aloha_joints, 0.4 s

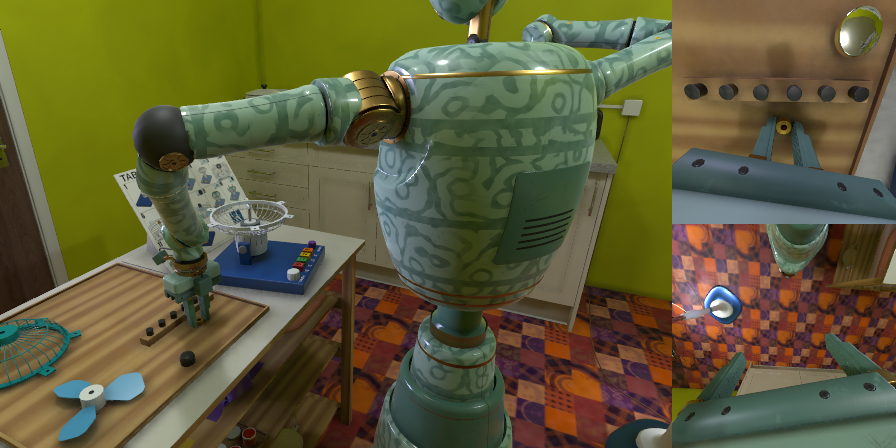R joints 50 117 -25 136 -96 111 -151, 234 -399 402, 0 0 -100, 57 82 1, 110. L joints 44 90 -90 100 90 -47 -126, 251 526 21, 0 -1 -100, 43 -90 0, 23. Torso joints 397. Base. Camera -585 618 573, 82 -42 -38, -46 -89 0
[0.769, 1.562, -1.575, 1.752, 1.570, -0.824, -2.194, 0.21, 0.865, 2.050, -0.442, 2.382, -1.679, 1.931, -2.633, 1.00, 0.397, 0.000, 0.000, 0.000]

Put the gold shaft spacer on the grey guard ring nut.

[0.767, 1.566, -1.576, 1.757, 1.567, -0.822, -2.193, 0.00, 0.865, 2.051, -0.442, 2.382, -1.679, 1.930, -2.633, 1.00, 0.397, 0.000, 0.000, 0.000]
